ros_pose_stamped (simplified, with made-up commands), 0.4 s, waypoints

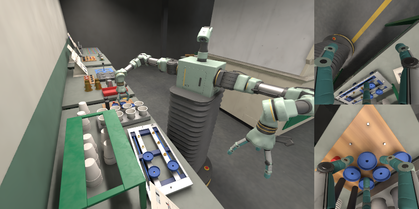R 276 -600 69, 0 0 -100, 12 99 0, 71, tips 0 -44 147, 38 22 146, -37 21 146. L 385 456 220, 0 0 -100, 62 78 0, 142, tips 0 82 147, 71 -41 147, -71 -41 147. Base. Camera 972 426 708, -66 -57 -49, -66 75 2
right_pose: {position: {x: 0.2760, y: -0.5998, z: 0.0692}, orientation: {x: -0.063, y: -0.998, z: -0.001, w: 0.000}}
right_gripper: {position: 0.0706}
right_thumb: {thumb_x: 0.0000, thumb_y: -0.0436, thumb_z: 0.1467}
right_index: {index_x: 0.0376, index_y: 0.0217, index_z: 0.1464}
right_middle: {middle_x: -0.0371, middle_y: 0.0213, middle_z: 0.1460}
left_pose: {position: {x: 0.3853, y: 0.4561, z: 0.2198}, orientation: {x: 0.330, y: 0.944, z: 0.000, w: 0.001}}
left_gripper: {position: 0.1421}
left_thumb: {thumb_x: 0.0000, thumb_y: 0.0820, thumb_z: 0.1466}
left_index: {index_x: 0.0711, index_y: -0.0410, index_z: 0.1465}
left_middle: {middle_x: -0.0710, middle_y: -0.0410, middle_z: 0.1466}
base: {forward: 0.0000, left: 0.0000, turn_left: 0.000}

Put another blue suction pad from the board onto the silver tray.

right_pose: {position: {x: 0.2760, y: -0.5998, z: 0.0372}, orientation: {x: -0.059, y: -0.998, z: -0.002, w: 0.000}}
right_gripper: {position: 0.0472}
right_thumb: {thumb_x: 0.0000, thumb_y: -0.0316, thumb_z: 0.1467}
right_index: {index_x: 0.0277, index_y: 0.0157, index_z: 0.1464}
right_middle: {middle_x: -0.0271, middle_y: 0.0153, middle_z: 0.1470}
left_pose: {position: {x: 0.3852, y: 0.4561, z: 0.2198}, orientation: {x: 0.330, y: 0.944, z: -0.003, w: 0.000}}
left_middle: {middle_x: -0.0711, middle_y: -0.0410, middle_z: 0.1465}
base: {forward: -0.0004, left: -0.0002, turn_left: 0.000}
